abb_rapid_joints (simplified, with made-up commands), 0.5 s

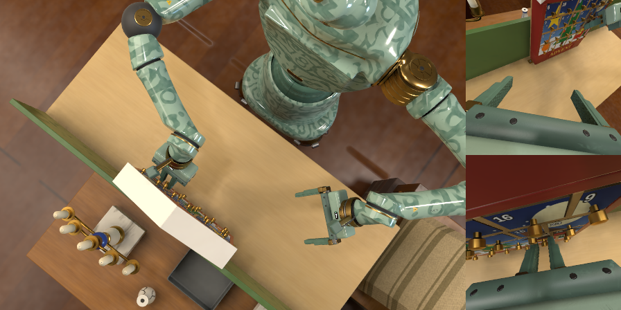R joints 114 21 -108 89 89 -76 97, 653 -88 176, 56 0 -83, 0 -100 0, 18. L joints 119 80 -99 126 108 -58 21, 500 262 250, 53 -47 -71, -66 -75 0, 110. Torso joints 254. Base. Camera 569 84 1335, -8 -6 -100, -62 79 0
T_ROB_R: MoveAbsJ [113.8,21.4,-108.4,88.8,89.4,-76.1,97.1], v10, fine, tool0;
T_ROB_R: g_MoveTo 17.9;
T_ROB_L: MoveAbsJ [118.7,80.5,-99.4,126.2,108.3,-57.8,21.0], v10, fine, tool0;
T_ROB_L: g_MoveTo 110.0;
Set_torso [254.1];
Set_base [0.0,0.0,0.0];

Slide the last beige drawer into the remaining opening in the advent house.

T_ROB_R: MoveAbsJ [114.8,23.3,-108.8,94.0,88.7,-77.2,100.1], v50, fine, tool0;
T_ROB_R: g_MoveTo 57.9;
T_ROB_L: MoveAbsJ [118.7,80.5,-99.4,126.3,108.3,-57.8,21.1], v10, fine, tool0;
Set_base [-0.1,0.0,0.0];
